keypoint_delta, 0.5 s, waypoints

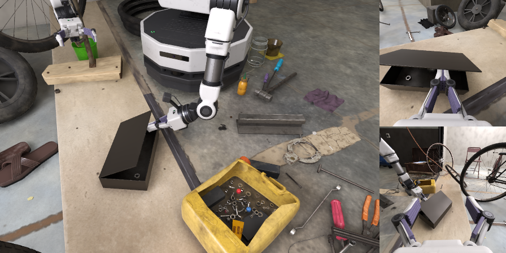R -368 360 784, 50 7 -86, -86 -7 -50, 96. L -128 591 607, -89 45 2, 2 0 100, 0. Camera 713, 1 69 72, 100 -2 0

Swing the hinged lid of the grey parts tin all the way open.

R501500500499500500499500500 L391420508526541503526541494
